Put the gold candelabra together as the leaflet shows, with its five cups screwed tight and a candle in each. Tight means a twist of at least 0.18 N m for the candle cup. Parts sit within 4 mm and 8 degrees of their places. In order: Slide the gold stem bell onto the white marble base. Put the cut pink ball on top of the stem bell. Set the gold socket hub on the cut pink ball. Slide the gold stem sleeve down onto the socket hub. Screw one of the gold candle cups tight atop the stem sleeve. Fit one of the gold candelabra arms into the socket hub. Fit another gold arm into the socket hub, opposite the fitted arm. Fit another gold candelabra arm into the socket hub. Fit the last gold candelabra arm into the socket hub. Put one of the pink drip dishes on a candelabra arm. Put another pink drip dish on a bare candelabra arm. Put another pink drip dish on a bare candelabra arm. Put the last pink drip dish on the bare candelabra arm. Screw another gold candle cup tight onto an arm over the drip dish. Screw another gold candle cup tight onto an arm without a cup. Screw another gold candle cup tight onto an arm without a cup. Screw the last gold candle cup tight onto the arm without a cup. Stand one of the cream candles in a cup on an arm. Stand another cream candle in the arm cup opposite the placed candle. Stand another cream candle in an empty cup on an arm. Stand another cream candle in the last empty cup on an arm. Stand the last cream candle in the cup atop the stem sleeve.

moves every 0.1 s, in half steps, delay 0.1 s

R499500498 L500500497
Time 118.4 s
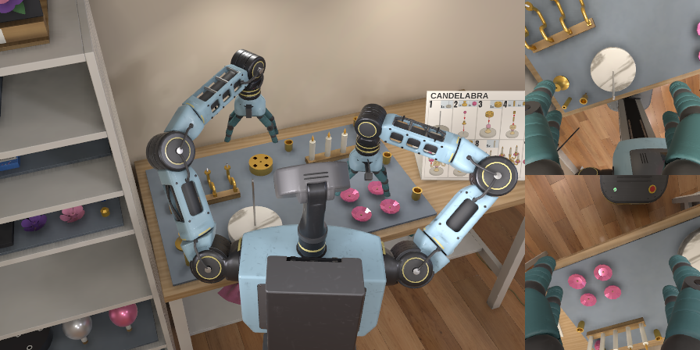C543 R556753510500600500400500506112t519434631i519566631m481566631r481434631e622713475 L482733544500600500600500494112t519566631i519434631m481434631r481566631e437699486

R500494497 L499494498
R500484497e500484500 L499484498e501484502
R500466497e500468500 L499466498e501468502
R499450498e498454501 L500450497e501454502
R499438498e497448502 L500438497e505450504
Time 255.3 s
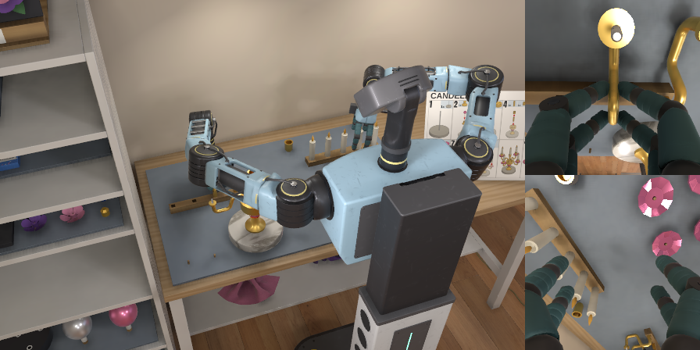C543 R568776592490600501488500401088t519448631i519552632m481551631r481448632e646714569 L446803570509596473595500531005t518512630i519490630m481490630r481511630e453732511

L519400485e486452478
L534384469501500502500e475446461
L556384448e470444440
L577396429503500500500e468456431
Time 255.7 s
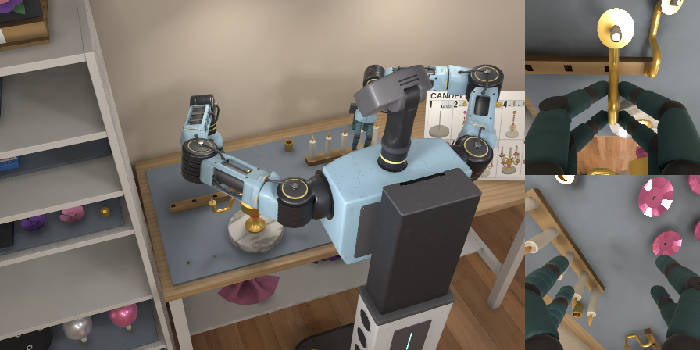C543 R568776592490600501488500401088t519448631i519552632m481551631r481448632e646714569 L450785567508596474595501531005t518511630i519490630m481490630r481511630e450724506

L590414414e470472427
L598428408e475484431
L597444409499500498500e482490443
L589458415499500498500e488492454
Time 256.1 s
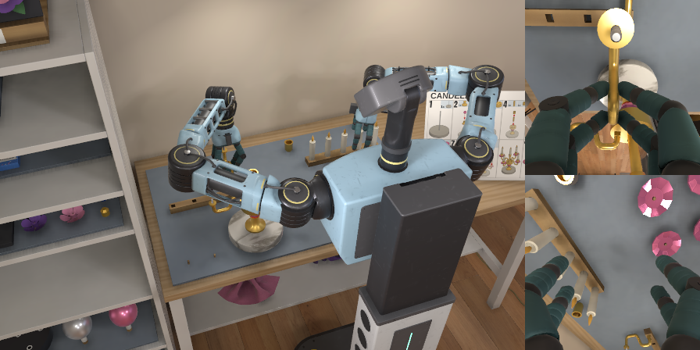C543 R568776592490600501488500401088t519448631i519552632m481551631r481448632e646714569 L466770553507597477595501530005t518511630i519490630m481490630r481511630e444718492

L570476434499500498500
L549492452
L526502475
hold
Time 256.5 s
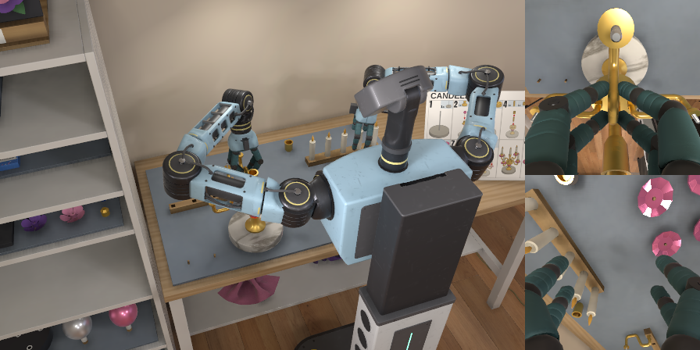C543 R568776592490600501488500401088t519448631i519552632m481551631r481448632e646714569 L477767542507597477595501530005t518511630i519490630m481490630r481511630e442717485

L505500496
hold
hold
hold
L502504499
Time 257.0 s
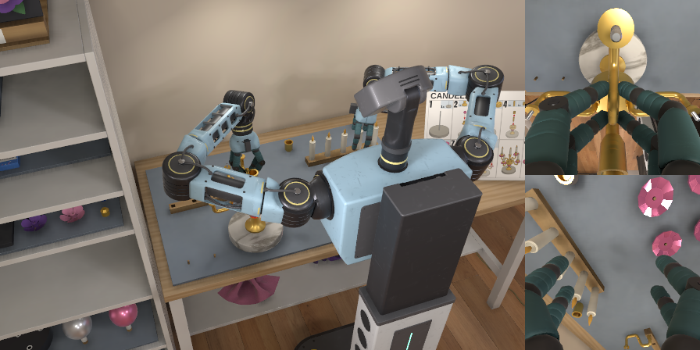C543 R568776592490600501488500401088t519448631i519552632m481551631r481448632e646714569 L478767541507597476595500530005t518511630i519490630m481490630r481511630e442717485

L502508499500498500500
L502512499
L502512499
L503512498
